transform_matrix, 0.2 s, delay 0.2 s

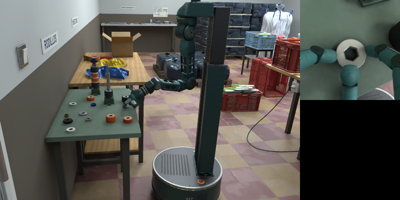R 432 128 1, 61 -22 -76, -55 -81 -21, 42, tips 0 -30 142, 31 18 155, 19 -11 99. Base. Camera 214 1639 636, 5 -93 -36, -100 -6 2
matrix: 0.574 -0.546 0.610 0.432 -0.543 -0.812 -0.215 0.128 0.612 -0.207 -0.763 0.001; gripper: 0.042; thumb: 0.000 -0.030 0.142; index: 0.031 0.018 0.155; middle: 0.019 -0.011 0.099
base: 0.000 0.000 0.000

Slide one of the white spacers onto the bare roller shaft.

matrix: 0.578 -0.548 0.604 0.432 -0.546 -0.810 -0.213 0.128 0.607 -0.206 -0.768 0.010; gripper: 0.026; thumb: 0.000 -0.026 0.141; index: 0.023 0.014 0.154; middle: 0.019 -0.010 0.099
